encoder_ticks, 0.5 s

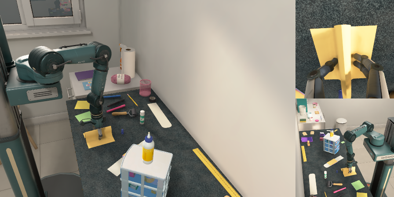R joints 65 -90 87 111 -1 -18 -68, 300 -39 13, 0 0 -100, -6 100 0, 33, tips 0 -22 121, 10 26 122, -10 26 122. Torso joints 810. Camera 154 -1012 834, 34 78 -52, 93 -38 4
2786,1020,3039,3306,2042,1845,1277,33,0,-22,121,10,26,122,-10,26,122,810

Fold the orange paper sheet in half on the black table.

2786,1017,3021,3325,2055,1847,1269,20,0,-17,120,10,17,121,-10,17,121,810
